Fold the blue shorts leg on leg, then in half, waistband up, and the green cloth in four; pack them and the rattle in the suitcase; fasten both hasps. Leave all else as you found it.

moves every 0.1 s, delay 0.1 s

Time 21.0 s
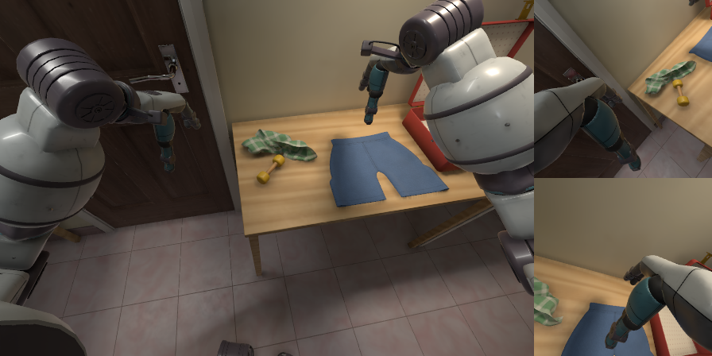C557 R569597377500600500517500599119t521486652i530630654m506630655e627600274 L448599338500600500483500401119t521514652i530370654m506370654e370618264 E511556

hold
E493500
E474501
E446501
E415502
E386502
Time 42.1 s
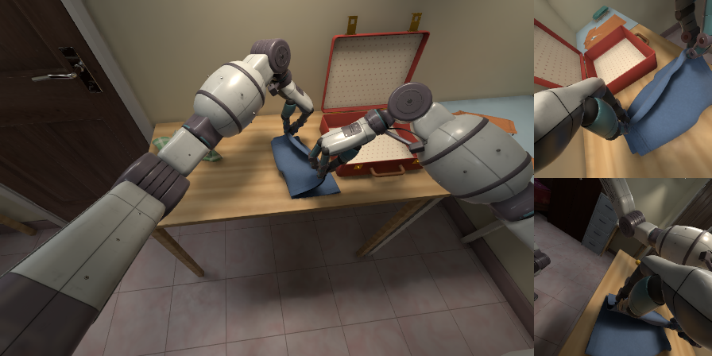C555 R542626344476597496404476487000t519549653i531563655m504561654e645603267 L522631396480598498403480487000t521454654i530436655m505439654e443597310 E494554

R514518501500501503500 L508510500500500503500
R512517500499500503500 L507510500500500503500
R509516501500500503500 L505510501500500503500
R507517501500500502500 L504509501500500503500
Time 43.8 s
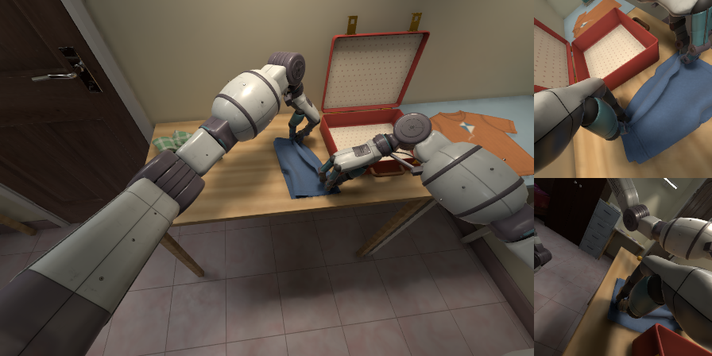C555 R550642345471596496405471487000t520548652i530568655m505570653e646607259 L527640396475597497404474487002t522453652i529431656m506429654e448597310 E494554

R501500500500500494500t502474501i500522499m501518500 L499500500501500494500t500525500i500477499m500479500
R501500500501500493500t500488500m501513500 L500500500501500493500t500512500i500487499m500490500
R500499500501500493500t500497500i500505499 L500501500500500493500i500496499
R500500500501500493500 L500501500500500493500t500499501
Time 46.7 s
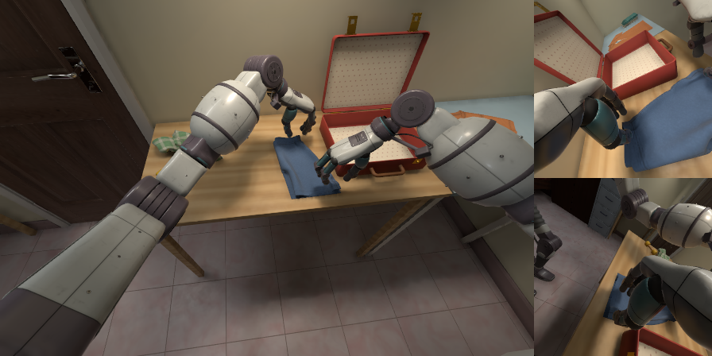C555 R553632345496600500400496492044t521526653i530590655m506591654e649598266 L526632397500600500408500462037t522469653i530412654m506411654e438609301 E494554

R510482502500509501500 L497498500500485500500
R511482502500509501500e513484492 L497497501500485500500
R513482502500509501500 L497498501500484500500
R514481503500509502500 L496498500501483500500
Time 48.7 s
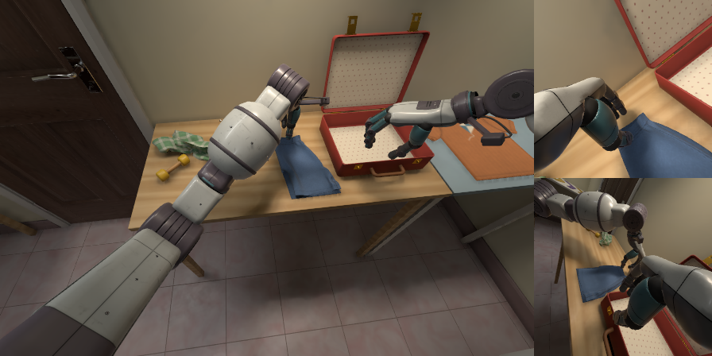C555 R579608353487599509418484555044t521526653i530590655m506591654e671566242 L519633398501600496503496400040t522472653i530412654m506412654e447621292 E494554

R506500502501505501500 L499504500499492501500
R505500502501504501500e503490495 L499504500499493501500
Re502493497
R501500500500501500500
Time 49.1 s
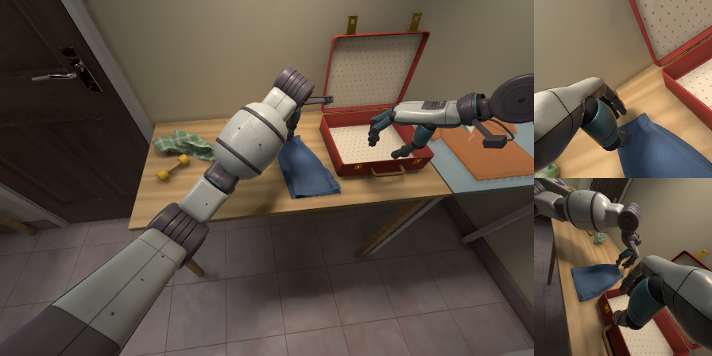C555 R581608354486598510421482559044t521526653i530590655m506591654e672562241 L518634398501600495513495401040t522472653i530412654m506412654e450621292 E494554

R500500500
hold
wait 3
L500500500500499500500
R501500499
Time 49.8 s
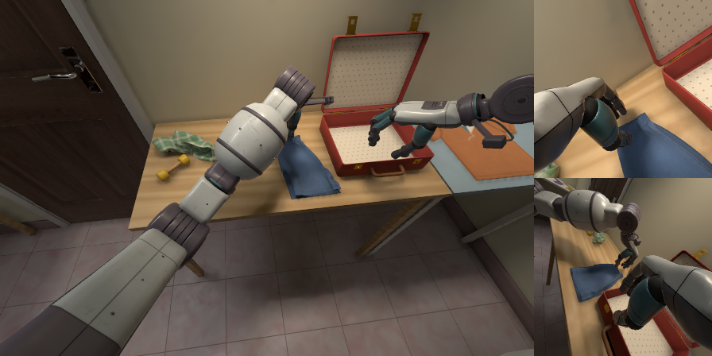C555 R581608354486598510422483560044t521526653i530590655m506591654e672562240 L518634398501600495513495401040t522472653i530412654m506412654e450621292 E494554

hold
hold
hold
L500503500
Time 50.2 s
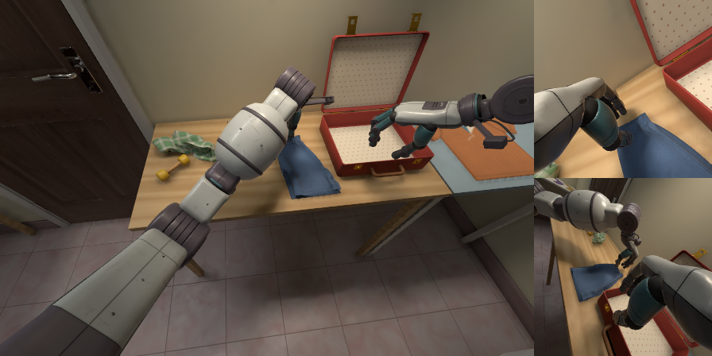C555 R581608353486598510422483560044t521526653i530590655m506591654e673562240 L519634398501600495513495401040t522472653i530412654m506412654e450621292 E494554

L500505501
L500507501501500500500
L500508501
L500510500501500500500
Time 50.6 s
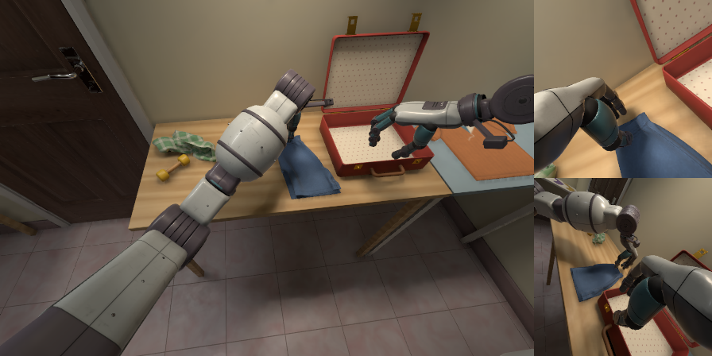C555 R581608353486598510422483560044t521526653i530590655m506591654e673562240 L519637398501600496513496401040t522472653i530412654m506412654e450622291 E494554

L500510500501500500500
L500511500501500500500
L499511501502500500500
L499510501
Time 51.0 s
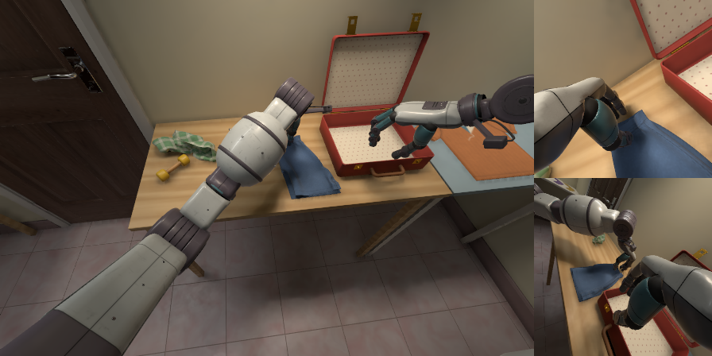C555 R581608353486598510422483560044t521526653i530590655m506591654e673562240 L518642399500600498513498401040t522472653i530412654m506412654e450624289 E494554

L499508501501500500500
L500507501
L500506500501500500500
hold
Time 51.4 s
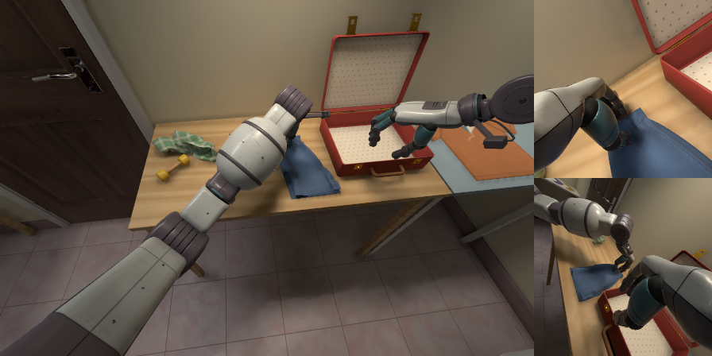C555 R581608353486598510422483560044t521526653i530590655m506591654e673562240 L518644399500600499513499401040t521473653i530412654m506412654e449625289 E494554

hold
R500501501
hold
L500503500t500499500i500501500m500501500
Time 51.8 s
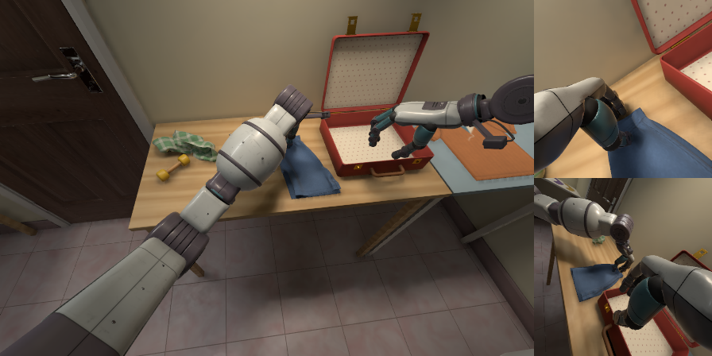C555 R581608353486598510422483560044t521526653i530590655m506591654e672562240 L518644399500600499513499401040t521472653i530412654m506412654e449625288 E494554

L500503499t500495500i500504500m500505500
L500503498
L500503498i500504500m500505500
L500503498t500496500i500504500m500505500
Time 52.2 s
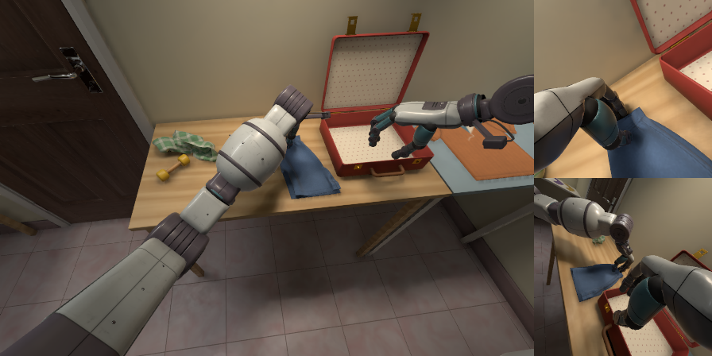C555 R581608353486598510422483560044t521526653i530590655m506591654e672562240 L519644399501600499513499401032t521469653i530416654m506417654e449625288 E494554

L500503497t500496500i500504500m500505500
L500503497t501496500i500504500m500505500
L500503497t501496500i500505500m500505500
Lt500496500i500505500m500505500
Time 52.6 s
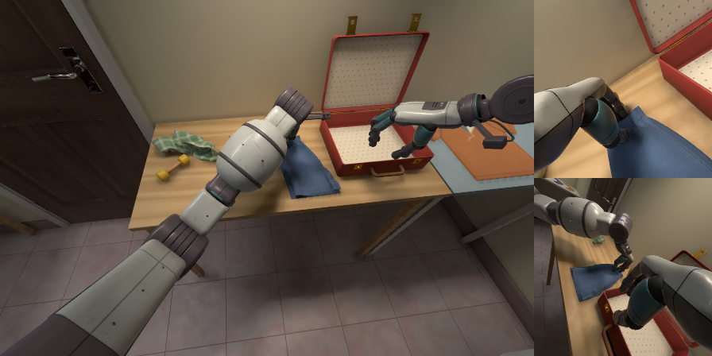C555 R581608353486598510422483560044t521526653i530590655m506591654e672562240 L519644397501600499513499401023t521465653i530421655m506423655e449626287 E494554

L500503497t500496500i500505500m500505500
L500503497t500496500i500505500m500505500
L500503497t500495500i500505500m500505500
L500503498t500496500i500506500m500506500
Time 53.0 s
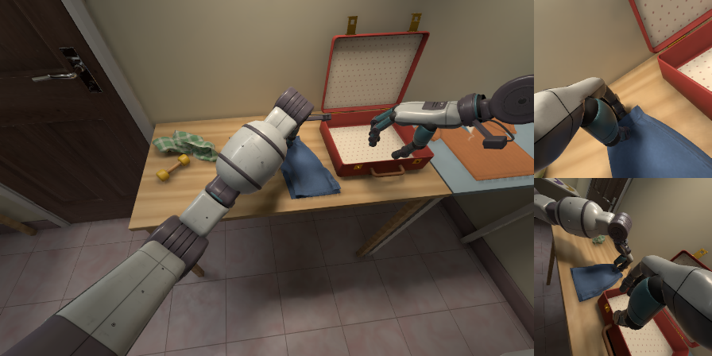C555 R581608353486598510422483560044t521526653i530590655m506591654e672562240 L519644396501600499513499401013t521461653i530426655m506428655e449626287 E494554

Lt500495500i500506500m500506500
L500503499t500495500i500507499m500506499
Lt500494500i500508499m500507499
Lt500493499i500507499m500506499
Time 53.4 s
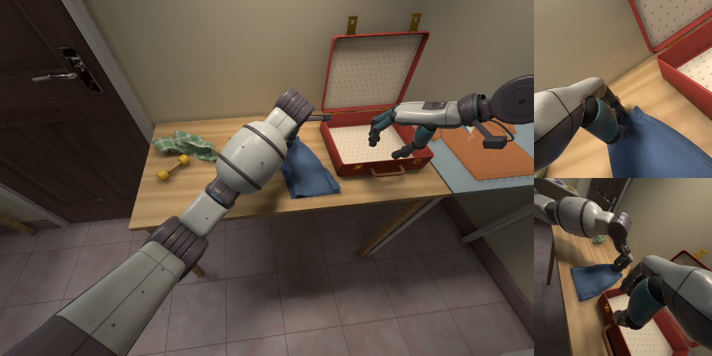C555 R581608353486598510422483560044t521526653i530590655m506591654e672562240 L519644396501600499513499401004t521458654i530433655m506435655e449626287 E494554

Lt500498499i500506499
Lt501490498i500505498m500502499
Lt502477492i499513494m500506496
Lt504465486i499520490m501510494
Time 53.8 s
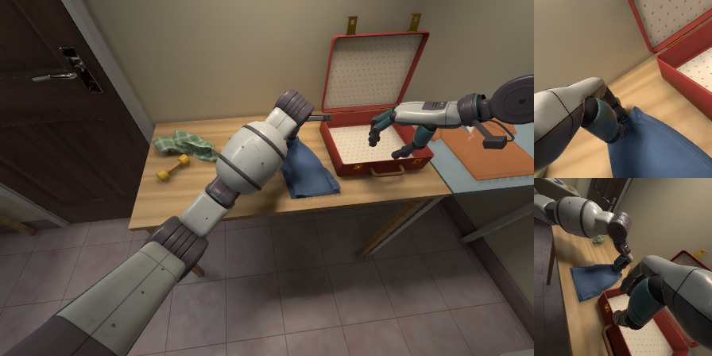C555 R581608353486598510422483560044t521526653i530590655m506591654e673562240 L519644396501600499513499401000t521457654i530435655m506438654e449626287 E494554

Lt505463484i499523489m501511494
hold
hold
L500499500i500524489
L500494500501500501500t505464484e496498503
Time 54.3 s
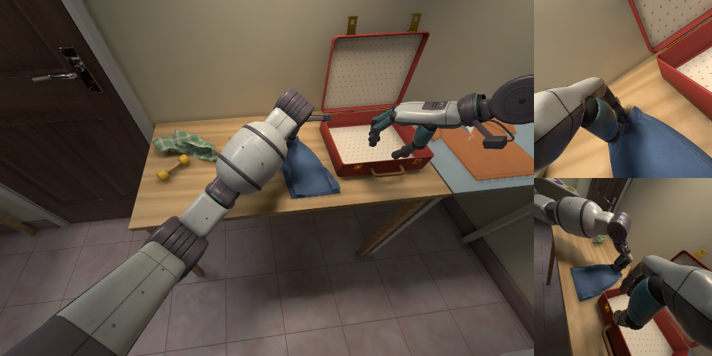C555 R581608353486598510422483560044t521526653i530590655m506591654e673562240 L519644396501600499513499401000t521455653i529435655m505439653e449626287 E494554

L500490499503501501500
L500487498
L501485496503500500500
L501485495503500500500
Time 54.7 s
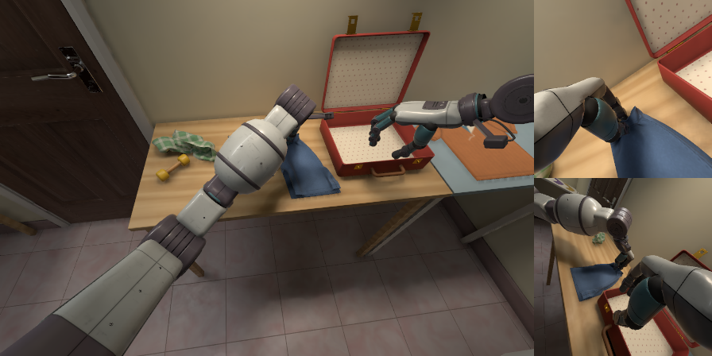C555 R581608353486598510422483560044t521526653i530590655m506591654e673562240 L519637395500600504513504401000t521455653i529435655m505439654e447626287 E494554

L501486493503500500500
L501485493503500500500
L501485492503500501500
L501485490503500501500
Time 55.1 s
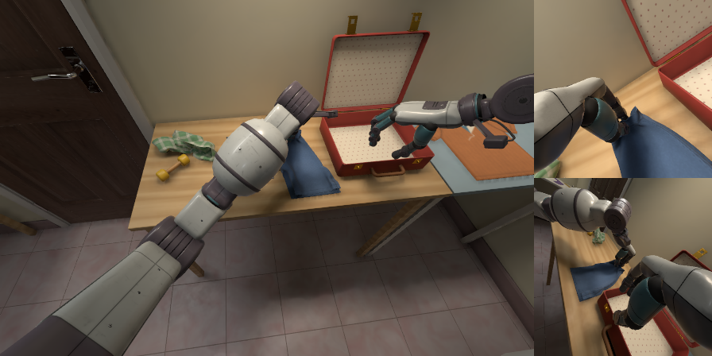C555 R581608353486598510422483560044t521526653i530590655m506591654e673562240 L519632392499600508513508401000t521455653i529435655m505439654e446626286 E494554

L501487489503500501500
L501488489503500500500
L501489489502500500500
L502491489502500501500e497500499
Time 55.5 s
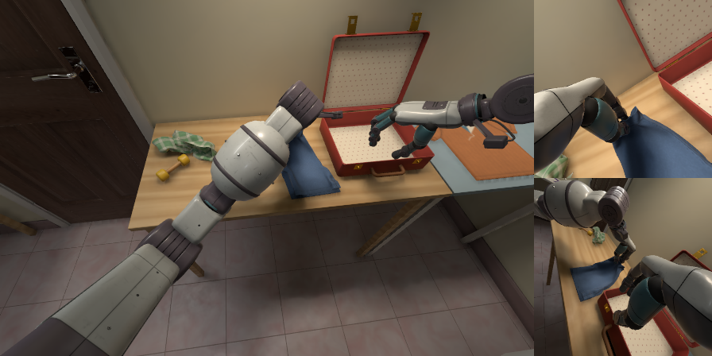C555 R581608353486598510422483560044t521526653i530590655m506591654e673562240 L520626387499599513513513402000t521455653i529435655m505439654e445628285 E494554

L502493491e497500500
L501494493501500500500e498501499
L501497496e499501499
hold
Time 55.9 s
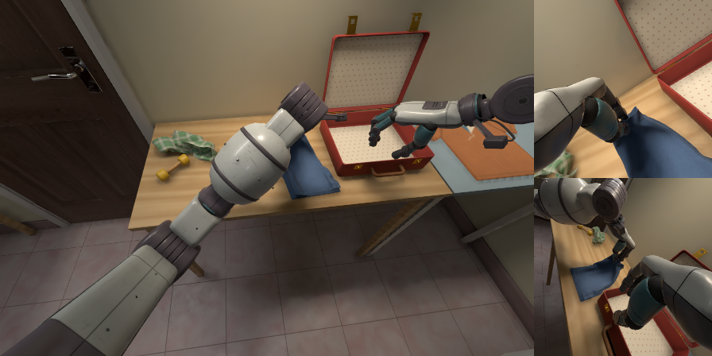C555 R581608353486598510422483560044t521526653i530590655m506591654e673562240 L520624384498599515513515402000t521455653i529435655m505439654e444628284 E494554

L500500500
hold
L500500499
L501498496501500500500
L502496492502500500500
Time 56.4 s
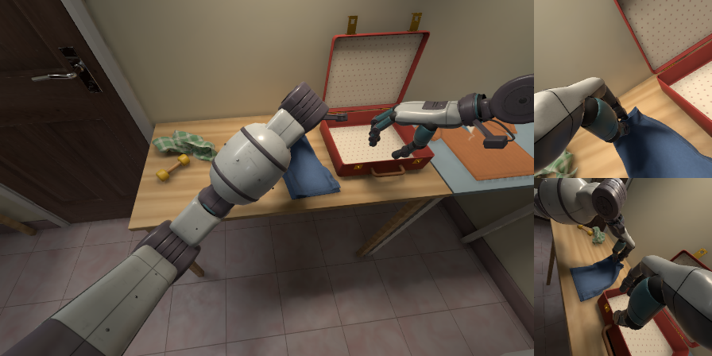C555 R581608353486598510422483560044t521526653i530590655m506591654e673562240 L520624384498599515513515402000t521455653i529435655m505439654e444628284 E494554

L502494488502500501500
L502494486502500501500
L503494485503500500500
L502495484503500500500
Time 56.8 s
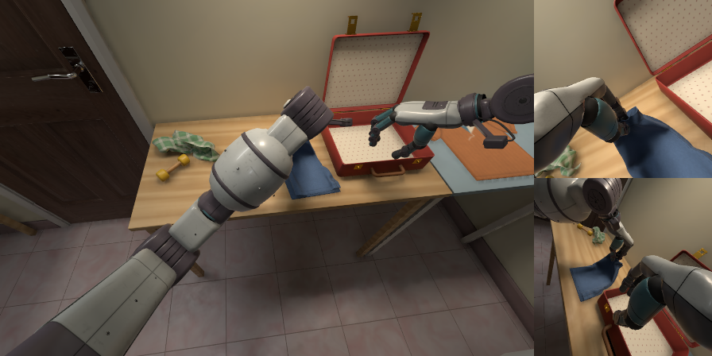C555 R581608353486598510422483560044t521526653i530590655m506591654e673562240 L522621378498598519513519403000t521455653i529435655m505439654e444630282 E494554

L502495482503500501500
L502496480503500501500
L503498478503500501500e494505492
L503499478504500500500e494505492
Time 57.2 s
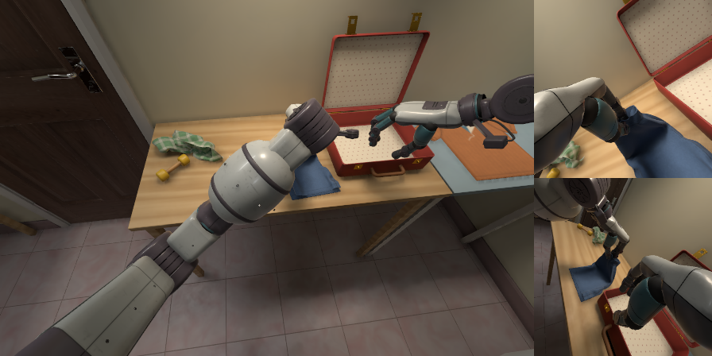C555 R581608353486598510422483560044t521526653i530590655m506591654e672562240 L522619370497597524513525404000t521455653i529435655m505439654e442633278 E494554

L503500478504500500500
L503502478503500501500
L503504478504500501500
L503506479504500501500
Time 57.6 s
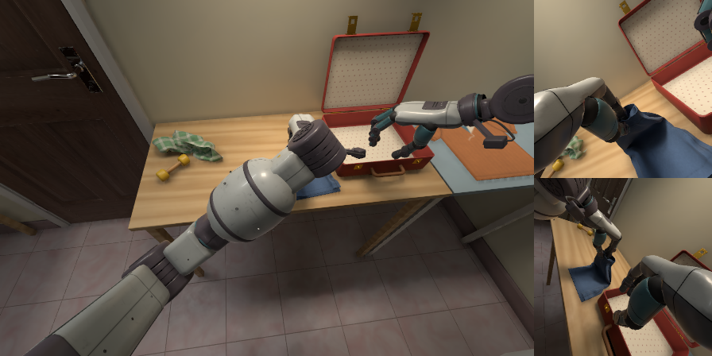C555 R581608353486598510422483560044t521526653i530590655m506591654e672562240 L524620361496595531513531406000t521455653i529435655m505439654e440636273 E494554

L503508479504500501500
L503509480504500500500e492507488
L503512482504500500500
L502513484504500501500
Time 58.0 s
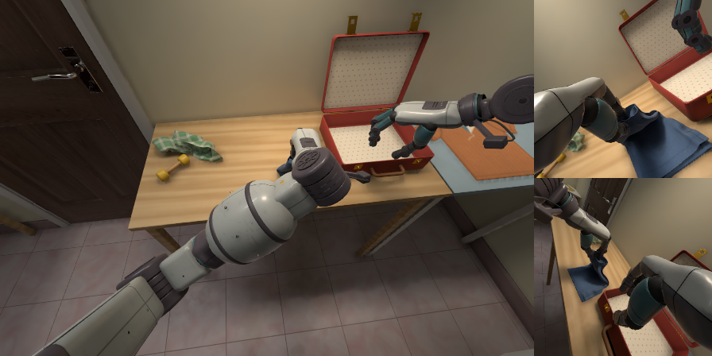C555 R581608353486598510422483560044t521526653i530590655m506591654e673562240 L525624353495593537512537408000t521454653i529435655m505439654e437640267 E494554

L502513485503500501500
L502514486503500500500
L501515489504500500500
L501515491504500501500
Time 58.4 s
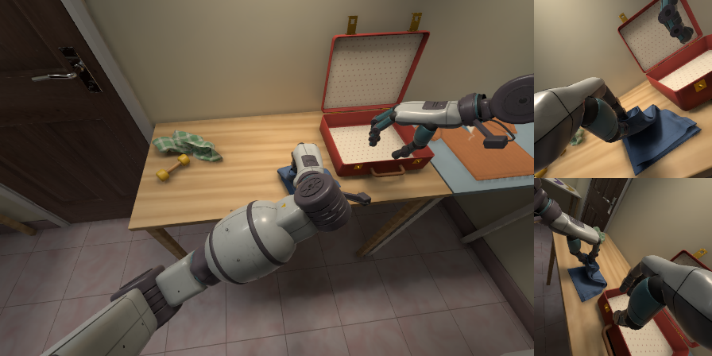C555 R581608353486598510422483560044t521526653i530590655m506591654e672562240 L526630347495591542512542410000t521454653i529435655m505439654e434643261 E494554

L501514493503500501500e491503492
L501514495503500500500
L500513496503500500500
L500512497
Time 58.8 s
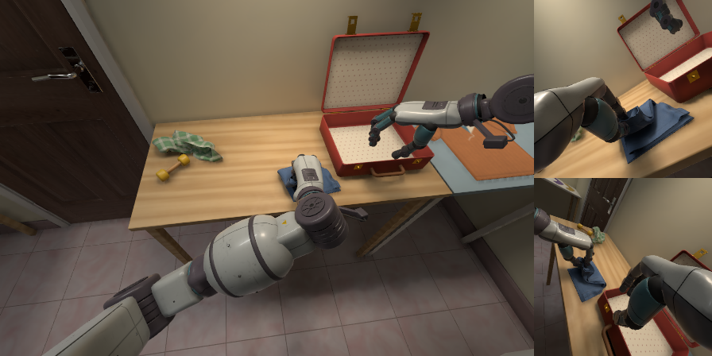C555 R581608353486598510422483560044t521526653i530590655m506591654e673562240 L526635345494588547512547412000t521454653i529435655m505439654e431644257 E494554

L500510498502500500500
L501509499502500500500
hold
L500502500
